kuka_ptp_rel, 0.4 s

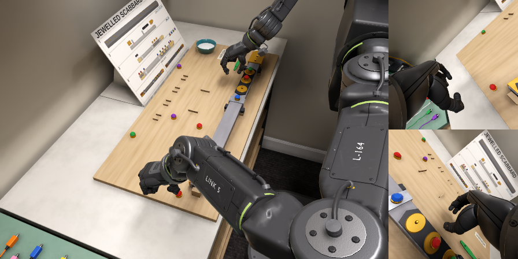R joints 84 65 -116 133 26 -59 78, 420 -204 94, 1 -5 -100, 98 21 0, 28, tips 13 19 104, 20 60 106, 6 60 105, -8 34 54, -19 34 48. L joints 78 89 -100 126 45 -46 55, 432 358 128, 0 0 -100, -100 -1 0, 22, tips 14 -15 90, 13 -64 91, 5 -36 62, -8 -34 55, -17 -33 50. Torso joints 734. Base. Camera 190 703 744, 28 -64 -71, -93 -37 -3

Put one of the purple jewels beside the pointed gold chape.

R: PTP_REL {A1 -0.67, A2 -19.07, A3 4.97, A4 -12.63, A5 7.21, A6 -6.06, A7 6.60}
R: GRIP(28.3)
R: SET_little({little_x 0.8, little_y -0.7, little_z 2.2})
L: PTP_REL {A1 0.04, A2 0.09, A3 0.03, A4 0.10, A5 0.04, A6 -0.04, A7 -0.04}
